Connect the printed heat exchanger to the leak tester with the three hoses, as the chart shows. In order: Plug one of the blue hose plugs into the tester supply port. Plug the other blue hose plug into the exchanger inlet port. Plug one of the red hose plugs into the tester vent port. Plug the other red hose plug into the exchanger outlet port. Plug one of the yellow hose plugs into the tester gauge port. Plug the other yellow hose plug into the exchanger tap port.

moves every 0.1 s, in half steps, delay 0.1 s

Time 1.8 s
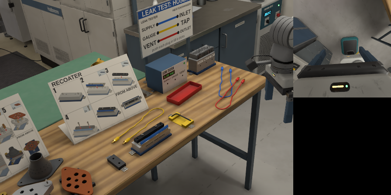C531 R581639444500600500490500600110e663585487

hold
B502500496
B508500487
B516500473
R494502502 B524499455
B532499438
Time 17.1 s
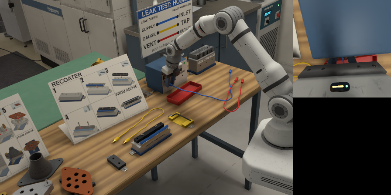C531 R511719635485597517575500566029e572613567

hold
R502488498
R507476497500502500500
R528462502500512500500
R555458512498520500500
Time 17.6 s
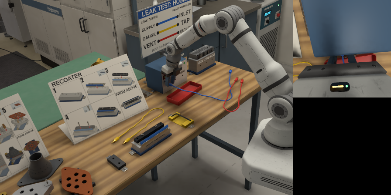C531 R512717635485597517576500566029e573612566

R581470530498526500500
R599486544498528500500
R605498552500528498500
R605500552500530498500
R605502552500532498500
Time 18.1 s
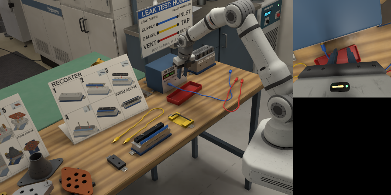C531 R532711643489597519588501548029e583606566

R607502553498532500500
R607502553498530500500
R607500553500530500500
R605500552500532498500
R605502554500532498500
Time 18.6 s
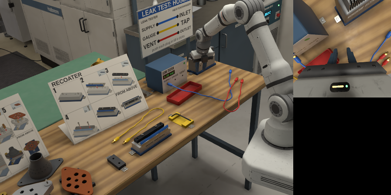C531 R558712656494598521597501523029e593606572

R605502554500532498500
R607502553500530500500
R608504551498530500500
R604508550498530498500
R592524545500530498500
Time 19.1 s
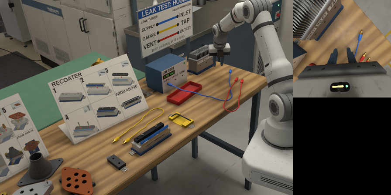C531 R585712669500598521600501495029e603609579

R578536538500528498500
R552538524500522500500
R528528514500514500500
R511516505
hold
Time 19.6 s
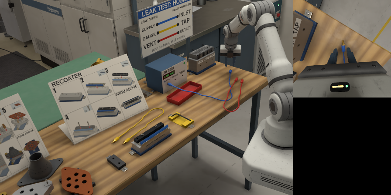C531 R602720677505598519597500474029e609616587

hold
hold
hold
R502512498500502500500
R502524498
R502536498
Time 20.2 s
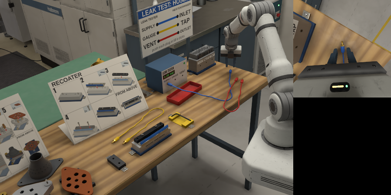C531 R603721677505598520596500474029e609616587

R502538498
R500534498500502498500
R500526498
R498514500
hold
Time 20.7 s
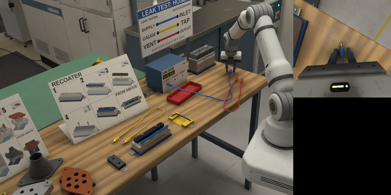C531 R603730677506598519596499472029e609620590

R502502500502500500470
hold
R502502500500500500500
hold
hold
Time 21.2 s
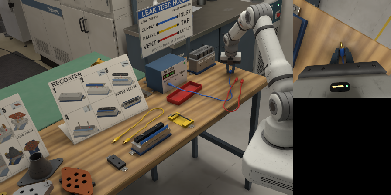C531 R603730677506598520596500472014e609620590

hold
hold
hold
hold
R498488502500496500500
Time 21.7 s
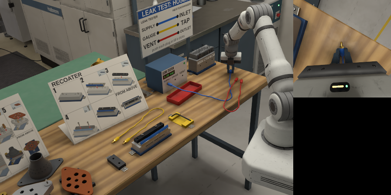C531 R603730677506598520596500472013e609620590

R494472501500488500500
R481454504502470500500
R470448504502452500500
R457452507502440500500
R446464511502436500500
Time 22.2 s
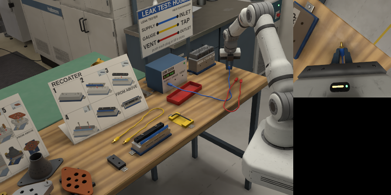C531 R599721678501598522600500497013e609616587

R432480511500434500500
R423494514500434500500
R426504518502436500500
R439508523502442502500
R460508522502456502500
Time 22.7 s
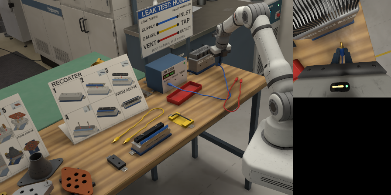C531 R582718682489597520586499551013e604620590

R478508518500472502500
R490504508500486500500
hold
R500500500502498500500
hold
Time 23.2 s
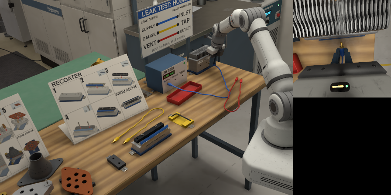C531 R577719685485597518576500565013e603623592

hold
hold
hold
hold
hold
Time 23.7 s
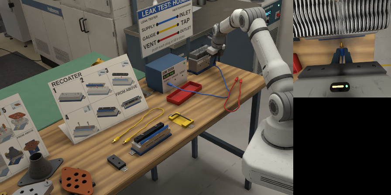C531 R577720685485597518575500566013e603623592

hold
R498498502498500500500
R495498505
R492498508498500500500
R494498509
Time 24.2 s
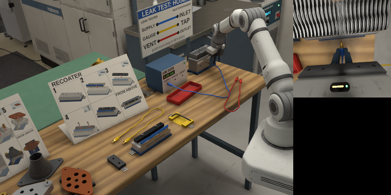C531 R577719685485597517575500566013e602624593

R494498509
R492498510
R492500510
R492502508
R492500508
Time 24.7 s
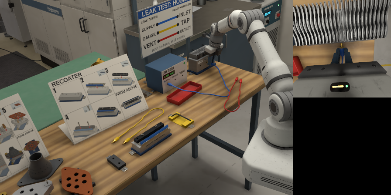C531 R575719688485597517576500566013e601626594

R492498510
R489498512
R489498514
R489498512
R486500515502500500500
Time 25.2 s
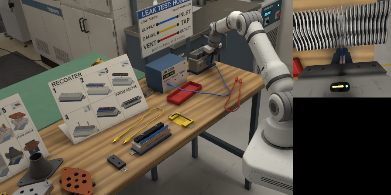C531 R574719689486598516575500566013e600629596

R486500517
R484500519
hold
R492500510
R494500507
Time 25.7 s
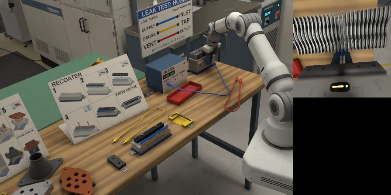C531 R573719690486598515575500566013e600631597

R497500503
R500500500
R503498497
hold
hold
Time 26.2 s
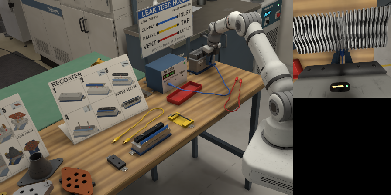C531 R573719690486598517575500566013e600629596

R500500498500500500517
R500500500
hold
hold
R500500500
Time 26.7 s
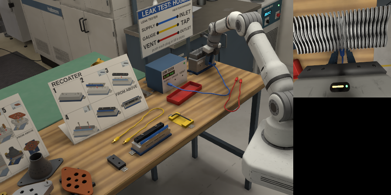C531 R573719690486598517575500566030e600629596

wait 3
R500500500
hold
hold
R500488498500500500491
R503476495500504500500
R514464485500518500500
R526458473498532500500
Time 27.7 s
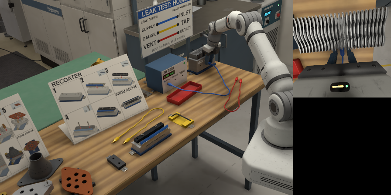C531 R573717689486598517577500564023e601626594

R543454456498544500500
R556458441498550500500
R562466432500554500500
R563478430500556498500
R561494429498558498500
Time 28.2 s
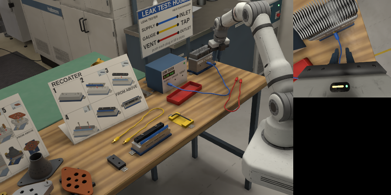C531 R584708678492598520594501533021e605613583

R561510429498558500500
R562526432498558500500
R560538433498556500500
R552546442498554500500
R541548454498550500500
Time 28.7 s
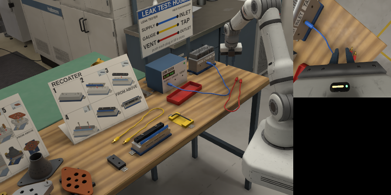C531 R600712659504598520598500478021e610602572

R527538469498538500500
R515526481498522500500
R506514491500510498500
R503506497500504498500
hold
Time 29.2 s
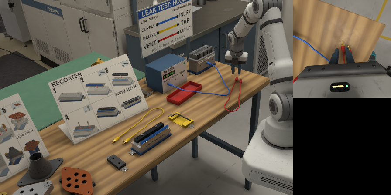C531 R606720653509598518590500456021e610603572

hold
hold
R500512500500502502500
R500524500
R502538498
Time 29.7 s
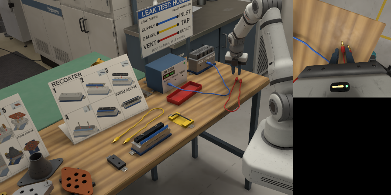C531 R606721653509598518589500455021e610603573

R500540498500502500500
R500536498
R500528498500500500478
R503520497
hold
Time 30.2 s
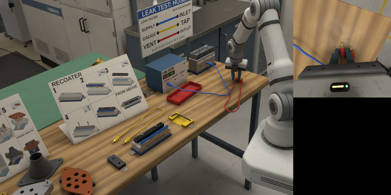C531 R606730653509598518589500454020e610607577

R502500498
hold
hold
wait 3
R500486500500498500500
R498468500500494500500
